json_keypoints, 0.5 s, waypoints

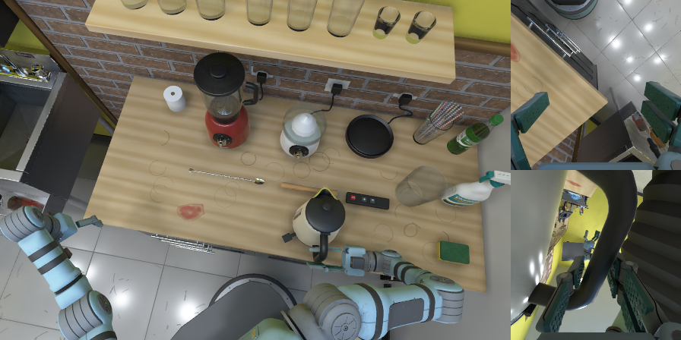R 125 -314 1042, 62 78 4, -75 61 -27, 33. L 552 210 1122, 0 0 -100, 0 100 0, 120. Camera 177 -128 2026, 27 -19 -94, -57 -82 0
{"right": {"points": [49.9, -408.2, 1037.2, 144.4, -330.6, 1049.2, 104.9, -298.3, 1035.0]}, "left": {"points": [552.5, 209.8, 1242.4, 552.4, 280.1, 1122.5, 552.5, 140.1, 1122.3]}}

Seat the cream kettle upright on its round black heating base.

{"right": {"points": [64.6, -416.7, 1057.9, 129.4, -315.5, 1065.1, 112.8, -306.3, 1058.7]}, "left": {"points": [552.0, 211.8, 1242.2, 552.0, 281.8, 1122.2, 552.1, 141.8, 1122.2]}}
